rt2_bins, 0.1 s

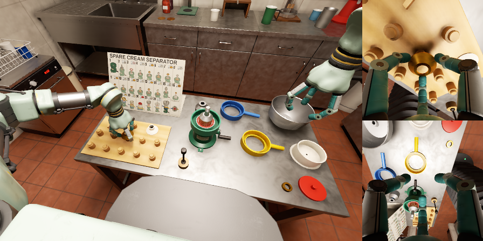R 503 -299 1070, 0 0 -100, -89 45 0, 54, tips 0 -35 147, 30 17 147, -30 17 146. L 458 343 816, 0 0 -100, 98 -20 0, 53, tips 0 34 146, 30 -17 146, -30 -17 146. Base. Head 11 50. Camera 102 15 1411, 63 12 -77, 19 -98 0

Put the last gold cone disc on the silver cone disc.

0 128 128 128 128 128 128 158 128 128 128 128 128 128 128 128 128 131 115 141 128 128 128 186 128 128 128 128 128 128 128 128 128 128 128 128 128 128
